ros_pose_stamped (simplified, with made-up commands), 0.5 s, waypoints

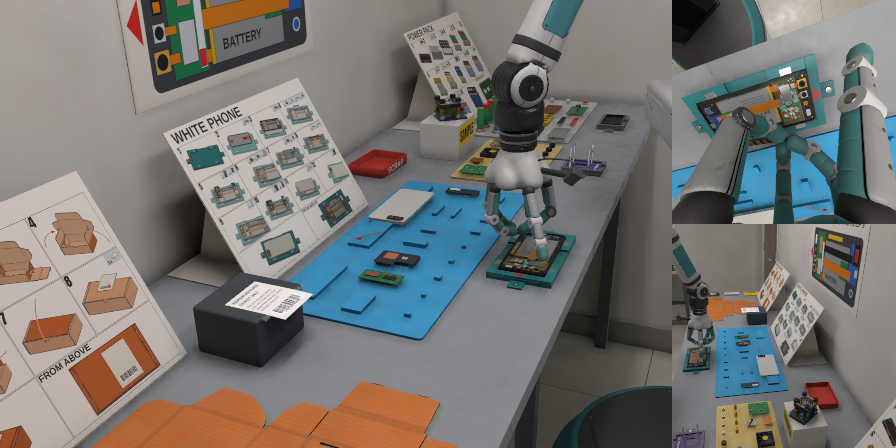R 421 206 60, -2 3 -100, 100 0 -2, 5, tips 0 -10 133, 100 -32 140, 7 8 133, -7 8 133, -92 -30 144. Base. Camera 519 1361 576, 16 -90 -39, -99 -15 -6
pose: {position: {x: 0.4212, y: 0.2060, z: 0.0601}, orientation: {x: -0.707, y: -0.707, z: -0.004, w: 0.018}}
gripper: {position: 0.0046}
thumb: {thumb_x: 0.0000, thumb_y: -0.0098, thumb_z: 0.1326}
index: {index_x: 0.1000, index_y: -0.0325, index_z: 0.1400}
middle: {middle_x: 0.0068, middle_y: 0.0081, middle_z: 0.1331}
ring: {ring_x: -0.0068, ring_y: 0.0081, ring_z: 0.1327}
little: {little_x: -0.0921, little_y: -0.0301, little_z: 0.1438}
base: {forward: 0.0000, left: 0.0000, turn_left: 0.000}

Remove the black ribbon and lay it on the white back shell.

pose: {position: {x: 0.5079, y: 0.1339, z: 0.0601}, orientation: {x: -0.700, y: -0.714, z: 0.010, w: -0.001}}
gripper: {position: 0.0000}
thumb: {thumb_x: 0.0000, thumb_y: -0.0050, thumb_z: 0.1290}
index: {index_x: 0.0997, index_y: -0.0322, index_z: 0.1402}
middle: {middle_x: 0.0027, middle_y: 0.0043, middle_z: 0.1293}
ring: {ring_x: -0.0030, ring_y: 0.0045, ring_z: 0.1289}
little: {little_x: -0.0894, little_y: -0.0290, little_z: 0.1448}
base: {forward: 0.0001, left: 0.0001, turn_left: 0.000}
